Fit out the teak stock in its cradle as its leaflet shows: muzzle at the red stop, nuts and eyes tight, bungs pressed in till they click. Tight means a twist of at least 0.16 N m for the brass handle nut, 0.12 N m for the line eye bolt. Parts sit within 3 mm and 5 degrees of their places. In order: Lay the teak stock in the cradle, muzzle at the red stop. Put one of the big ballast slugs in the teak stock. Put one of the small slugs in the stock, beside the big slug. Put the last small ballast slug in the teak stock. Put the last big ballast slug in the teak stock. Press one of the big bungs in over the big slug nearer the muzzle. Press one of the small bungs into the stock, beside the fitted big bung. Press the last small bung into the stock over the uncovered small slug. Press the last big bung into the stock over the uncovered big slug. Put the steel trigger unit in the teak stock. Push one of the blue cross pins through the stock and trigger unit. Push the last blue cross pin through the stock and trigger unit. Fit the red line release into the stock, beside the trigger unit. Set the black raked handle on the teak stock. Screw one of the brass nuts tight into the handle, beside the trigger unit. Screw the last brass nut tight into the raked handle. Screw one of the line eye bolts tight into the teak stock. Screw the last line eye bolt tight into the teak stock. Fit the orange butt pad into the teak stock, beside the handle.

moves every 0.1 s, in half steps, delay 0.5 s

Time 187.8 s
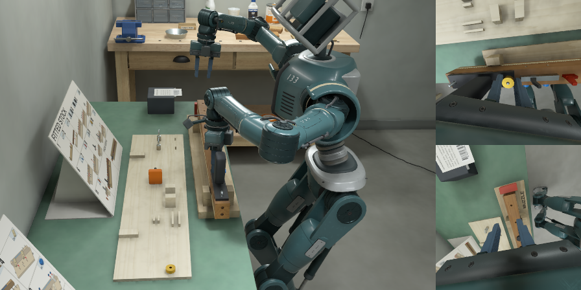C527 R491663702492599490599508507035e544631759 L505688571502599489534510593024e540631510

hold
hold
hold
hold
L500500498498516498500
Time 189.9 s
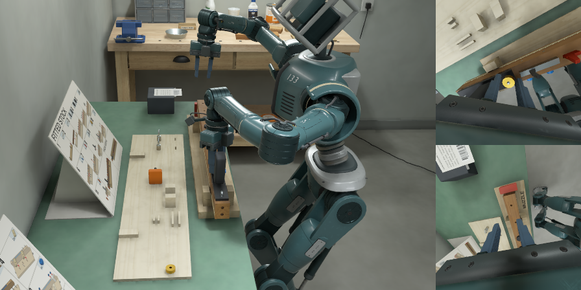C527 R491663702492599490599508507035e544631759 L505688571502599489556508583034e540632510

L500470500500500500510
L498446498500496500500
L499426494500492500500e510466499
L495412484502480502500e518460498
L492408473502466502500
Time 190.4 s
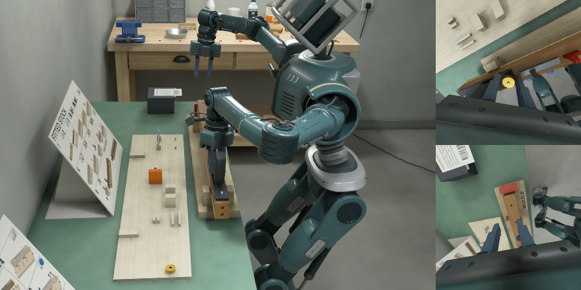C527 R491663702492599490599508507035e544631759 L505687571502599489556508583034e540631510

L487424461504452502500
L482448450504440504500
L481472444502436504500
L481490444502434504500
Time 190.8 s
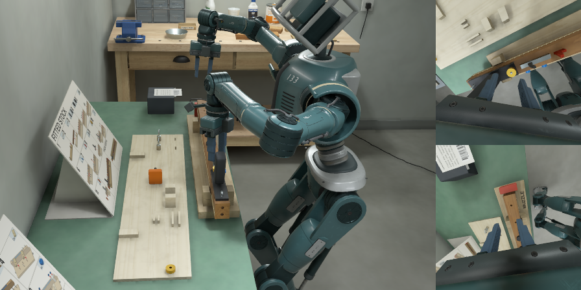C527 R491663702493599490599508507035e544631759 L505671569502599489549508587044e542625510

L480502446502434504500
L480510446501436506500e527506486
L480518446500436506500
L480522446500436506500
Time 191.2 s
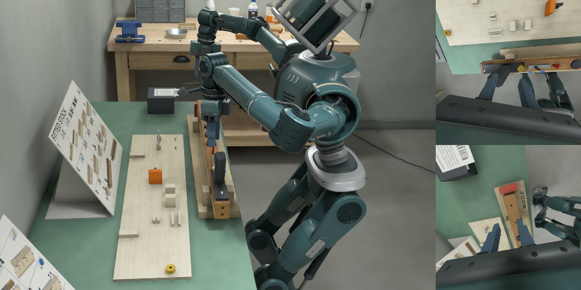C527 R491663702492599490599508507035e544631759 L501659559503600493509507599044e547623508

L481528444500436504500
L481532444498434504500
L481534444498434506500
L481536444498436506500
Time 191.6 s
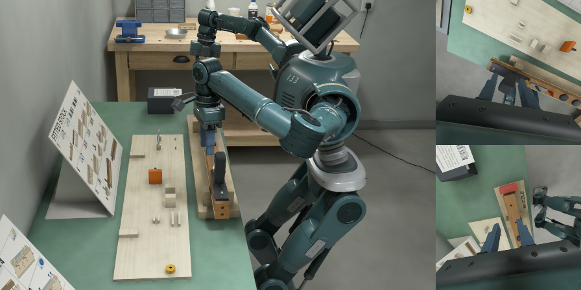C527 R491663702492599490599508507035e544631759 L497661547502600495459506591044e553625504

L481540444496436504500
L480542446496436504500e506506497
L480544446496436504500
L481544444496436504500
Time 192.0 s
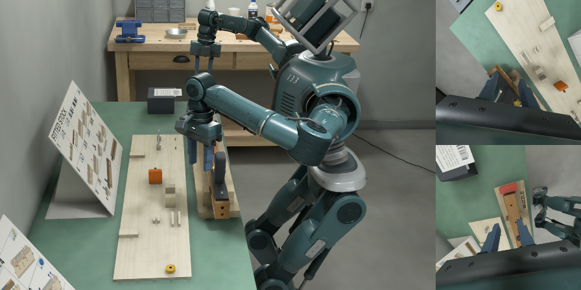C527 R491663702492599490599508507035e544631759 L493667536502600495424505565044e556628503

L483548444496436502500
L483548444494436501500
L483550444494436500500
L482552446496434500500
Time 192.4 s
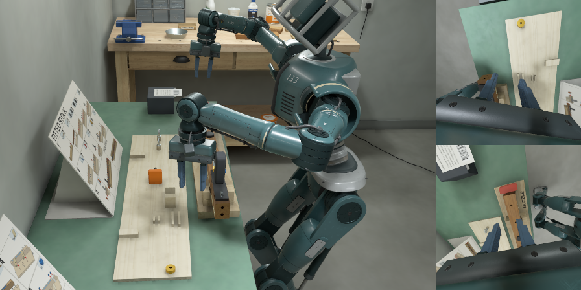C527 R491663702492599490599508507035e544631759 L488677522502600492401503515044e558631501

L483554444494434500500
L481554444494436500500
L482554446494436500500e469512513
L482554448496438500500e462510517
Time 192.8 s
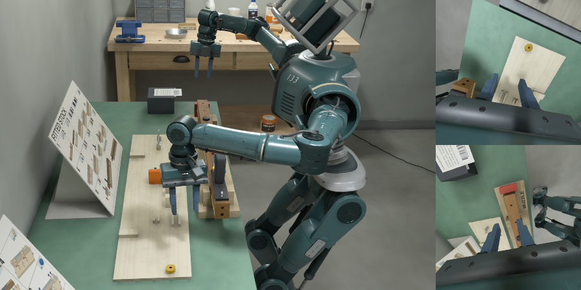C527 R491663702492599490599508507035e544631759 L485688510506599490406503466044e555634502

L486548457496448500500
L491536469496462498500
L495518484498480500500
L499506494500494500500
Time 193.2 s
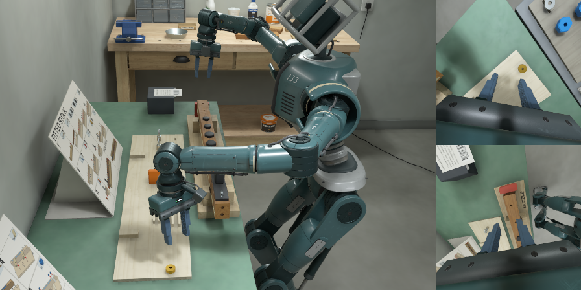C527 R491663702492599490599508507035e544631759 L481700498512599491434501425044e549637504

hold
hold
hold
L496510500
